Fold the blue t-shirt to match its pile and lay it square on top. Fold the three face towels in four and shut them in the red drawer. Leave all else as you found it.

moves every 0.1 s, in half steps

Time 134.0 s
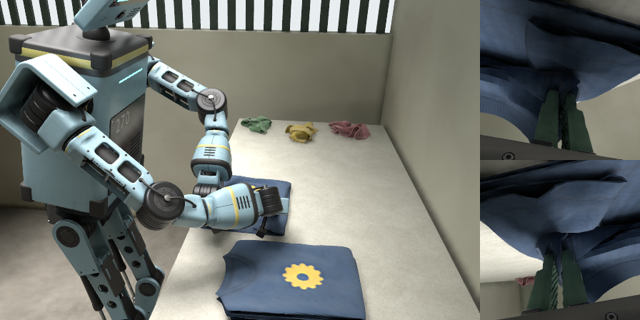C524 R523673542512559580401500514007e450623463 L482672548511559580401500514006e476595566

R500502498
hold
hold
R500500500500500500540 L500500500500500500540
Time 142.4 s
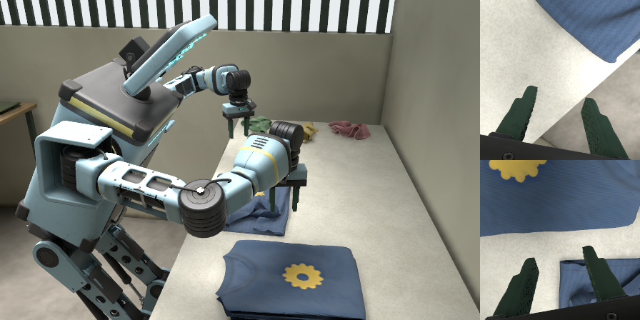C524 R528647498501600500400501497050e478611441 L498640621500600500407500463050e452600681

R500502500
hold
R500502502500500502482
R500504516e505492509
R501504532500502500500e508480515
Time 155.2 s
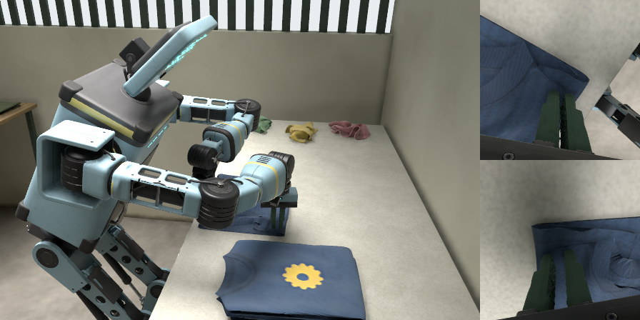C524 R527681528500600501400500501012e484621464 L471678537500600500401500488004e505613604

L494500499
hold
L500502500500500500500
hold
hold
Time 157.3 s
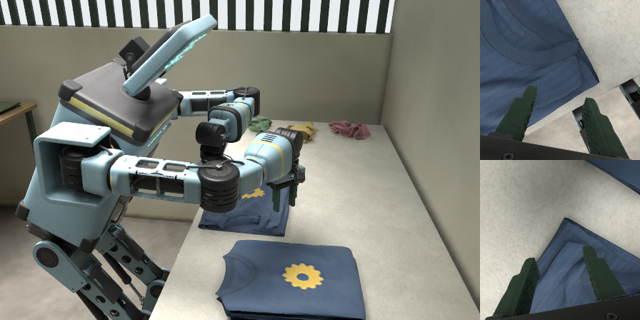C524 R532661524499600500418500443050e485610463 L478660540500600500421500439051e505603610

R520486483500466500500 L532488511500470500500
R520488483498468500500 L532492511500472500500
R518492483498472500500 L532494511500474500500
R518494485500474500500 L532494511500476500500
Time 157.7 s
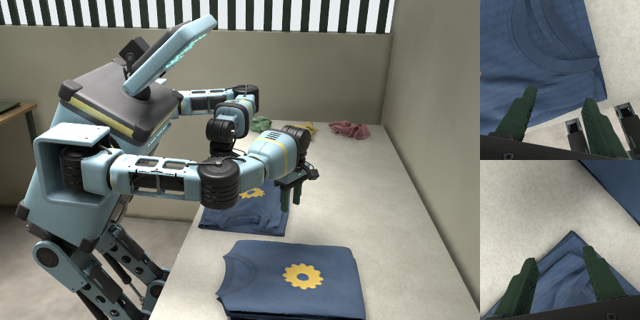C524 R536659520499600500433499426050e485608463 L485659542499600500435500424051e504602615

R518494485500476498500 L530496512500478500500
R516494486500478498500 L528496510500480500500
R514498488500480500500 L524498511500484498500
R514500488500482500500 L524498509500486498500
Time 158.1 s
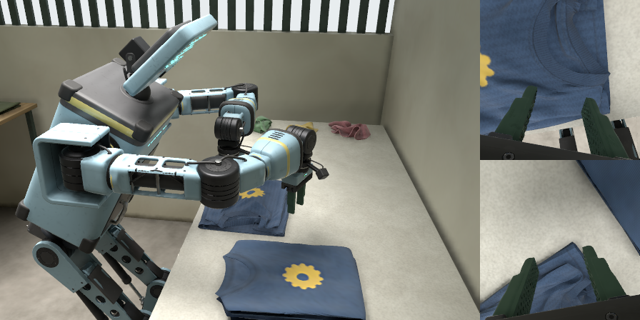C524 R540658517500600500446500416050e485607463 L491658544500600500446500416051e504602619

R515500490500484500500 L524500509500486500500
R513498490500488500500 L519500507500488500500
R507500495500492500500 L511500504500492500500
R502500498
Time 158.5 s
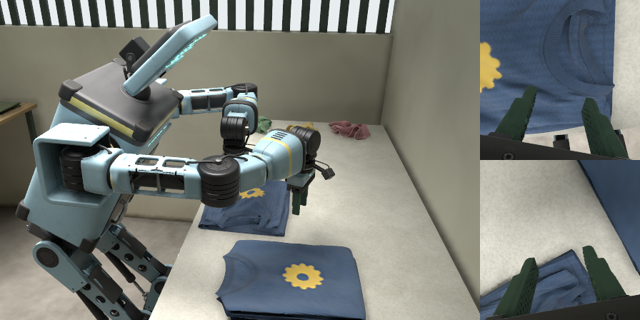C524 R542658516500600500453500412050e485606463 L494658546500600500453500412051e503602621

hold
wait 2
B498504500
B494510500
B489518501
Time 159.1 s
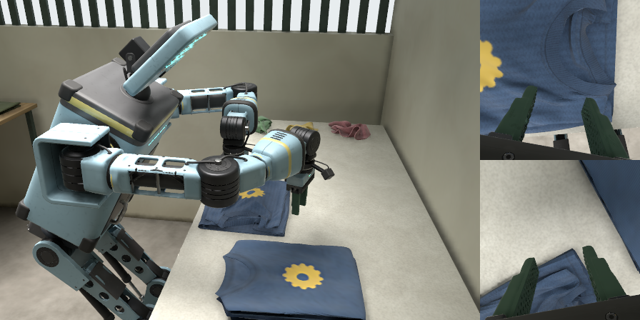C524 R541658517500600500453500412050e485606465 L494658547500600500453500412051e503602623

B486524501
B483529501
B481532501
B480533501
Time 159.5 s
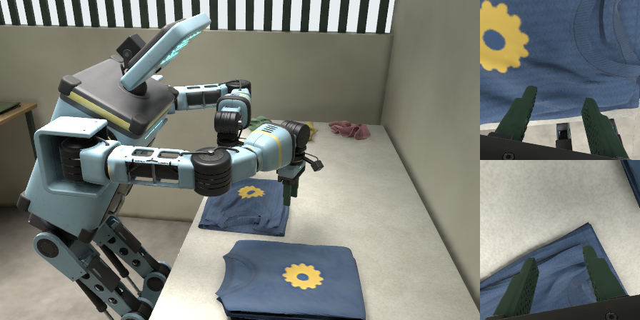C524 R536658531500600500453500412050e480606478 L488658561500600500453500412051e497602636

B481532501
B483530501
B485526501
B487521501
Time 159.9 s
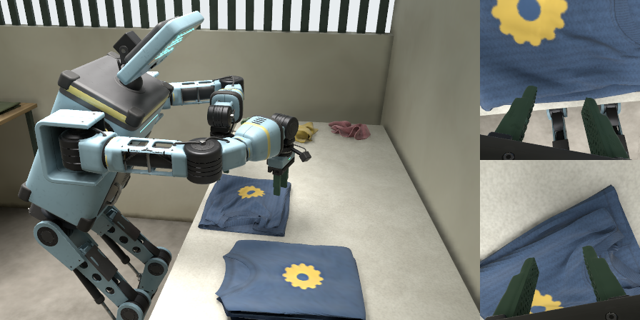C524 R530658546500600500454500411050e474606493 L482658575500600500454500411051e491602651

B491515501
B496507500
hold
hold
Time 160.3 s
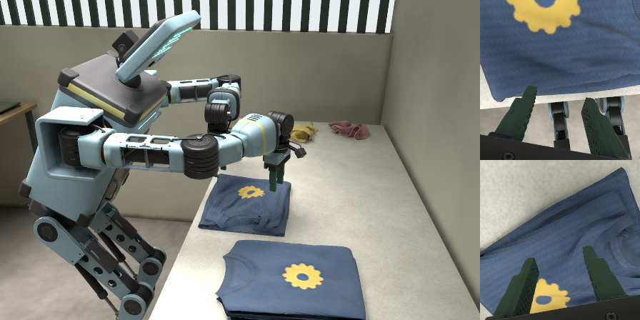C524 R528658550500600500454500411050e472606497 L481658580500600500454500411051e489602655

hold
hold
hold
hold
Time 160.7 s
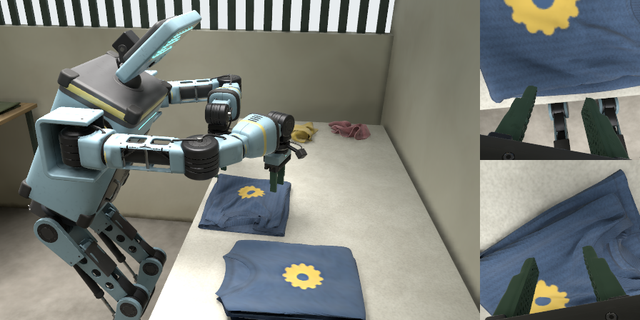C524 R528658550500600500454500411050e472606497 L481658579500600500454500411051e489602655

hold
R499506508500494500500 L501506490500494500500
R500512516500490500500 L501514480500490500500
R501520522500486500500 L500522472500486500500
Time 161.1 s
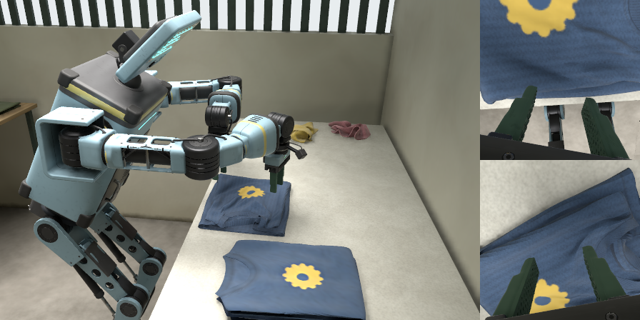C524 R528660552500600500458500409050e473607498 L481660576499600500458500409051e490603653

R501526524500482500500 L502526467500482500500
R499534524500478500500 L503532467498478498500
R499538522500476498500 L502538469498476498500
R501544518500480498500 L503542477500480500500
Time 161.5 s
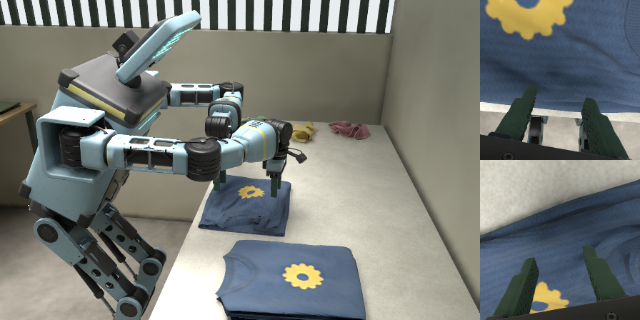C524 R528667557500600500474500404050e473610502 L481667570500600500474500403051e491607646

R500546514500486500500 L504544485500486500500
R499546508500492500500 L503542492498492498500
R499542506500494500500 L501538494498494498500e499516494
R499534504500494500500 L501532496500496500500
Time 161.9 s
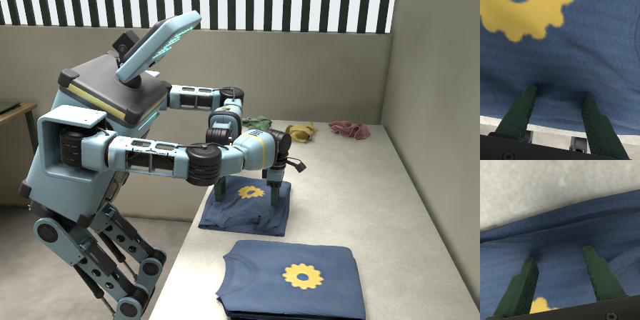C524 R528677559500600500480500402050e473615505 L482676568500600500480500402051e491612643

R500528502 L502524498500496500500
R500516500 L500514500
hold
hold
hold
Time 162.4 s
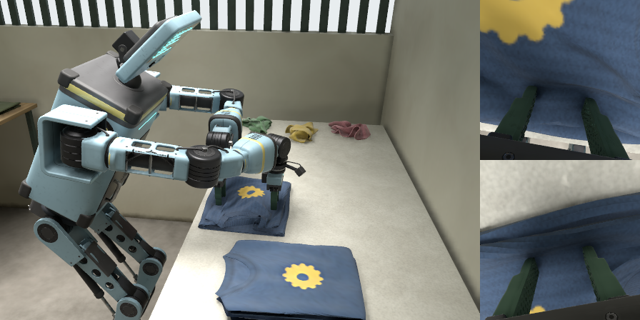C524 R528680559500600500481500402050e473617506 L482679568500600500482500402051e491614643

R502502500 L500502500
R502504500 L500504500
R500504500
hold
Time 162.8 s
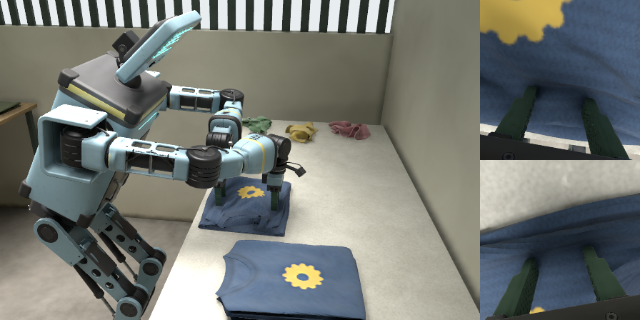C524 R528680559500600500481500402050e472617506 L482679568500600500482500402051e491614643

hold
R500502500 L500502500
R500504500
hold
R500502500 L500502500
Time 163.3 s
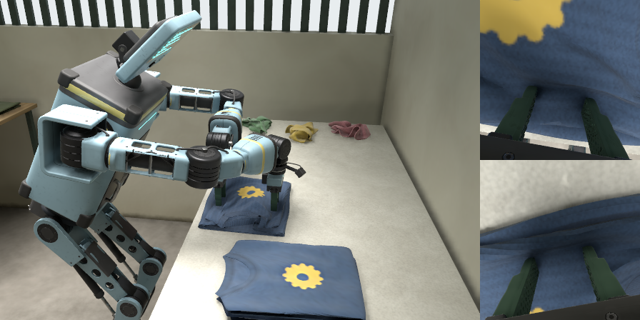C524 R528681559500600500481500402050e472618506 L482679568500600500482500402051e491614643

hold
hold
R497502496500504500500 L501502504500506500500
R495502493500508500500 L499502508500510500500
R495500491500510500500 L499502510500510500500
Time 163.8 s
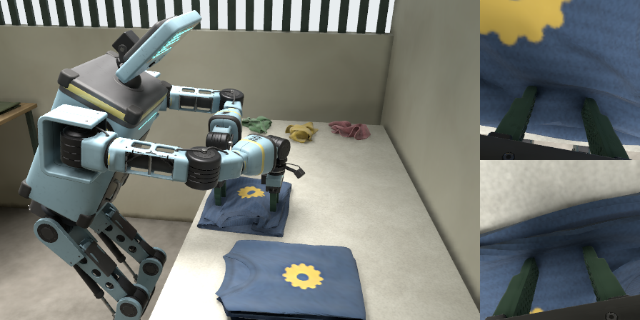C524 R527681558500600500478500402050e472618505 L482679569500600500478500402051e490614644

R495500493500512500500 L497500510500510500500
R493502491500512500500 L498500512500512502500
R493502491500512500500 L500502512502514502500
R493500491500514500500 L500502512502514500500
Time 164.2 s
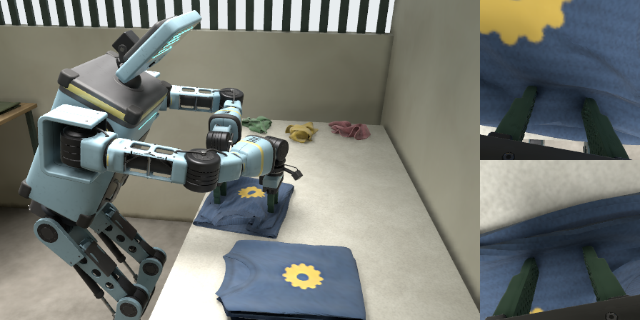C524 R526681557501600500468500405050e472618502 L482679571500600500468500405051e490614646

R490500489500516502500 L500500512500514500500
R488502490500516502500 L500502514500516500500
R488502490500516500500 L500502514500518500500
R488500488500518500500 L502502516500518500500
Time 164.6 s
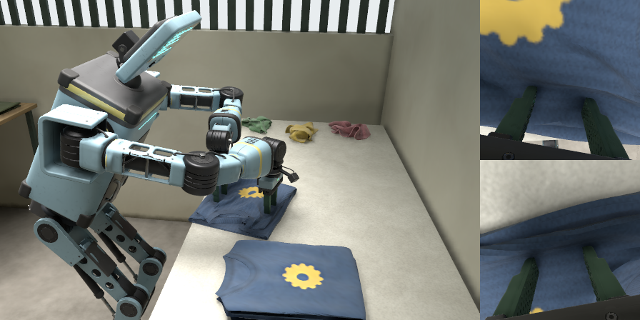C524 R524681554500600500457500410050e471618498 L482679574500600499457500410051e490613649

R488500486500520500500 L502500516502518500500
R484502488500520500500 L502500516502520500500
R482502486500522500500 L502502518500522500500
R482502486500524500500 L502502518500524500500
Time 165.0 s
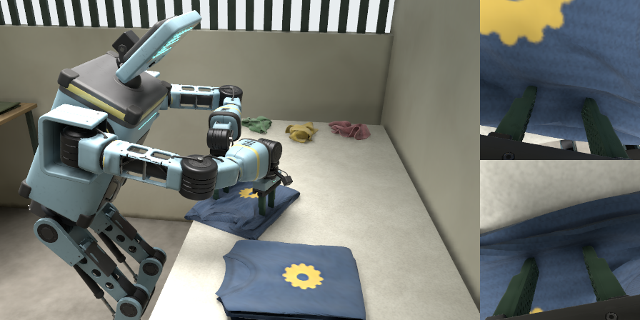C524 R520681551501600500443500418050e470619493 L482679578500600499443500418051e489613653

R482502486500524500500 L503502520502524500500
R478502487500524502500 L505502520502526502500
R476502485500526502500 L504500518500526502500e496490517
R476502487500526500500 L506500517500526500500e497490519
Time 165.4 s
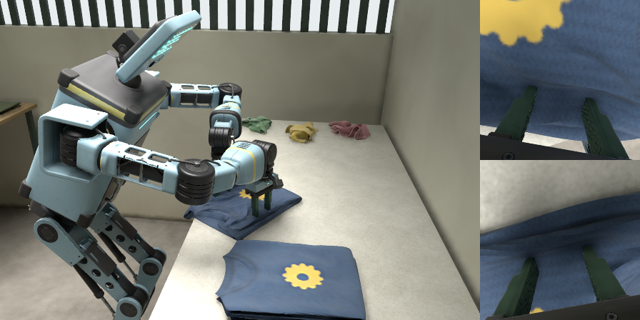C524 R516681549500600500430500429050e469619488 L483679581500600500430500429051e489612656

R474502487500528500500 L508502517502526500500e498492512
R472502490500528502500 L508502517502528500500
R474500489500528500500 L510500517500528500500
R472502490500526500500 L510502515500528500500
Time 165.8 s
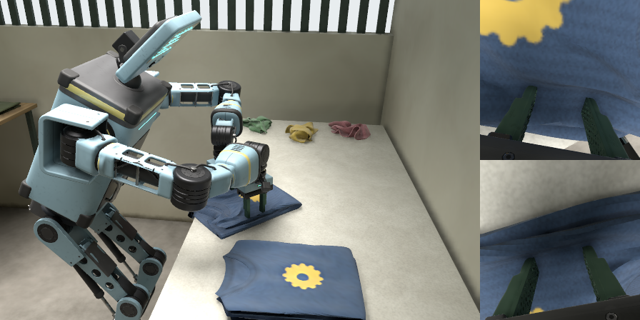C524 R510681546500600500417500445050e467620482 L485679585500600500417500445051e488610660

R470502490500526500500 L510502515502526500500
R471500492500528500500 L512502512502526500500
R473500494500526502500 L512500510500526500500
R473502496500524502500 L512500510500526500500
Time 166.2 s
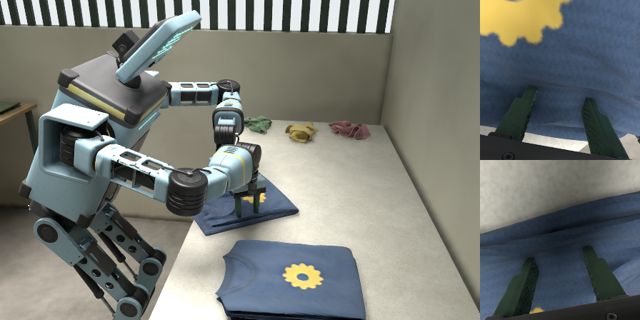C524 R504680544500600500407500463050e465621478 L487679587500600500407500463051e487610662

R473502496500524500500 L511502509500524500500
R473502498500524500500 L511502509502524500500
R475502497502524500500 L511502507502522500500
R475502497500522500500 L511500505500520500500
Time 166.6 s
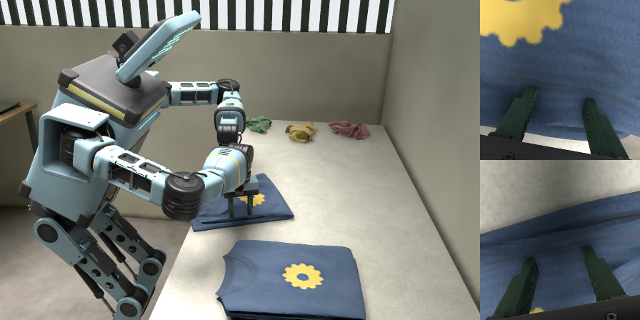C524 R498681544501600500402501480050e463623475 L489679589500600500402500480051e487609664

R476502499500520502500 L511500505500520500500
R478502501500518502500 L509502505500520500500
R482502501500516500500 L508502503500518500500
R482502501500516500500 L508502501500516500500
